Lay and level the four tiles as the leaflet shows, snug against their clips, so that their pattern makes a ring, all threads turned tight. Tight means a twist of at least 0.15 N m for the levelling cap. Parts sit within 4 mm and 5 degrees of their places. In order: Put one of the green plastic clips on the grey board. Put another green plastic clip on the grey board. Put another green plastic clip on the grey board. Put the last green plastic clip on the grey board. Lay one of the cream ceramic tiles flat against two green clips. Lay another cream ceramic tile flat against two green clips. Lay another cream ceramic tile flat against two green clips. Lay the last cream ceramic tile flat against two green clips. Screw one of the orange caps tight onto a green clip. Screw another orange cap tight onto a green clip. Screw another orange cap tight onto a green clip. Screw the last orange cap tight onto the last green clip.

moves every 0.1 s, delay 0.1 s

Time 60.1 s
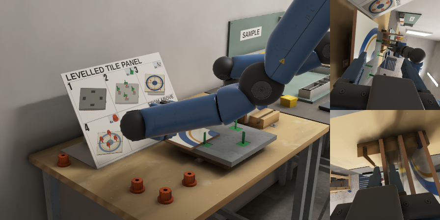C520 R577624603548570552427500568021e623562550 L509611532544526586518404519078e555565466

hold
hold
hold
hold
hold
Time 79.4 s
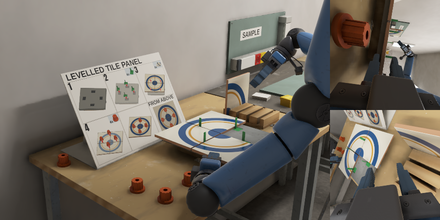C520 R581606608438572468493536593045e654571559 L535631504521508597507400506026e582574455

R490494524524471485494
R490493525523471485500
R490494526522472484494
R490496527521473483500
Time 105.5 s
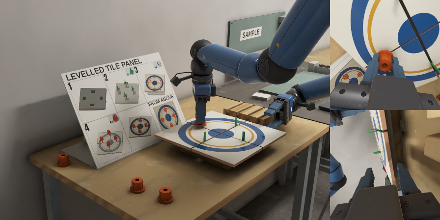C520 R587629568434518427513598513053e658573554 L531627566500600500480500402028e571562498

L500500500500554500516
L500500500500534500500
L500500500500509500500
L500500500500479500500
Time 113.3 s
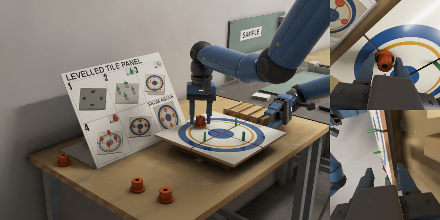C520 R587629568434518427513598513053e658573554 L531628566500600500598500517044e571562498

L500500500500441500500
L500500500500442500500
L500500500500442500500
L500500500500441500500
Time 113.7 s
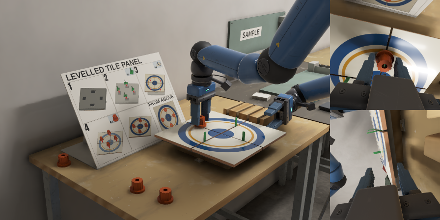C520 R587629568434518427513598513053e658573554 L530628566500600500548500588044e571562498

L500500499500441500500
L500499499500442500500
L500499500500442500500
L500500500500442500500
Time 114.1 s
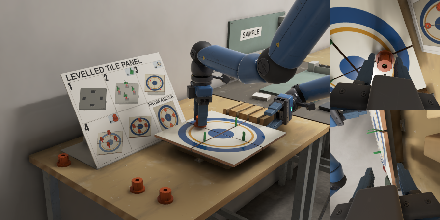C520 R587629568434518427513598513053e658573554 L530628566500600500461500592044e571561498

L500500500500441500500
L500500500500441500500
L500499500500442500460
L500499500500442500460
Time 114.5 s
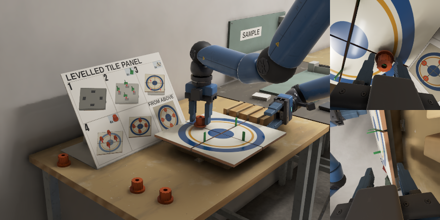C520 R587629568434518427513598513053e658573554 L530628566500600500404500527044e571561498

L500500500500445500460
L501500500500466501464
L500500500500489501500
L500500500
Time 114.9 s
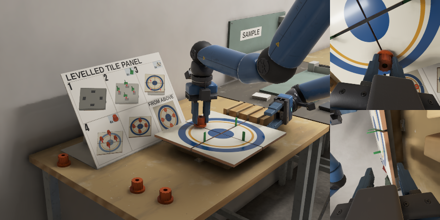C520 R588629568434518427513598513053e658573554 L531628566500600500403500475027e571561498

hold
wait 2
L500500500500525500500
L500500500500549500500
L500500500500557500500
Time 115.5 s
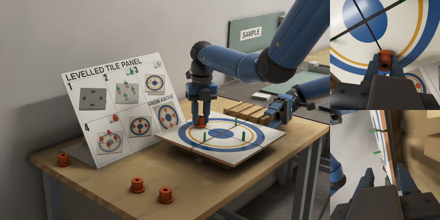C520 R587629568434518427513598513053e658573554 L531628566500600500400500501027e571561498

L500500500500558500500
L500500500500558499500
L500500500500559499500
L500500500500559500500
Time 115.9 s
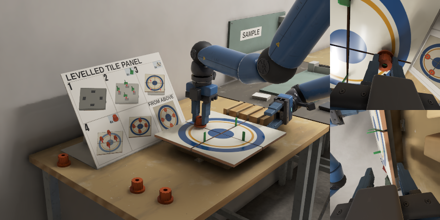C520 R587629568434518427513598513053e658573554 L531628566500600500438500578027e571561498

L500500500501558500500
L500500500500558500500
L500500500500558500500
L500500500500558500500
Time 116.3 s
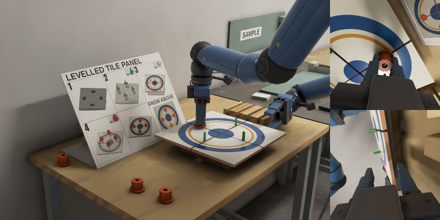C520 R588629568434518427513598513053e658573554 L531628566500600500522500598027e571561498

L500500500500558500500
L500500500500559500500
L500500500500559500500
L500500500500558500500
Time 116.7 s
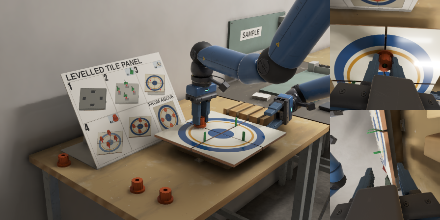C520 R587629568434518427513598513053e658573554 L531628566500600500590500544027e571561498

L500500500500558500500
L500500500500558500500
L500500500500559500500
L500500500500559500500
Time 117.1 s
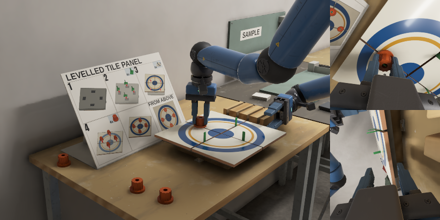C520 R587629568434518427513598513053e658573554 L531628566500600500590500457027e571561498

L500500500500558500500
L500500500501558500500
L500501500501558500500
L500501500500558500500
